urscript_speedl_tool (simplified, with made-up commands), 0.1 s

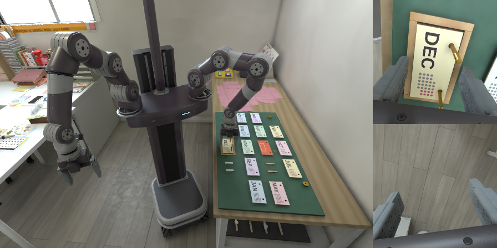R -425 587 476, 0 100 0, 94 0 33, 94. L 205 775 845, 0 100 0, 99 0 -11, 72. Base. Camera 1621, -3 59 80, 100 5 0

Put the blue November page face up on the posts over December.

right: speedl(in_tool([0.000, 0.000, 0.000, 0.00, 0.00, 0.00]), a=5)
right: rq_move(0)
left: speedl(in_tool([0.038, 0.020, -0.185, 0.00, 0.00, 0.00]), a=5)
left: rq_move(59)
set_base([0.000, 0.000, 0.00])
